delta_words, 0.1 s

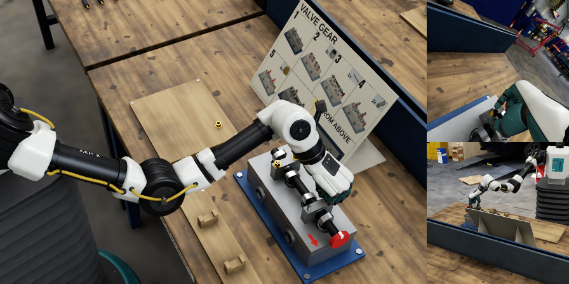R 263 1055 731, 0 100 0, 86 0 -51, 9, tips 15 30 124, 15 63 125, 7 44 65, -10 42 57, -22 41 52. Base. Camera 1197, 0 76 64, 100 0 0

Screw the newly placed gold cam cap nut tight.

R left 6 near 10 open 1t501500500i500500500m499499507r500498506l501499505 B500500500
